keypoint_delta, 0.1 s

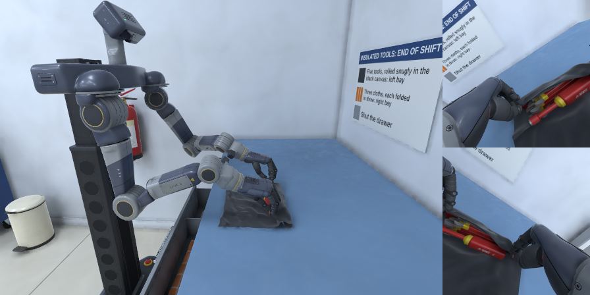R 140 412 663, 38 92 8, 92 -37 -10, 0, tips 15 42 124, 21 53 126, 4 53 125, -13 52 122, -28 54 110. L 178 413 860, 36 92 -16, -92 38 10, 0, tips 14 -41 124, 21 -53 126, 4 -53 125, -12 -51 122, -28 -54 110. Base. Camera 1282, -1 30 95, 100 4 0

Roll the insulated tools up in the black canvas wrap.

R496502500490503502509496500t500492500i500506499m500507500r500507500l501506500 L497501500488505502507498499t500507500i500494499m500494500r500493500l500493500 B500500500
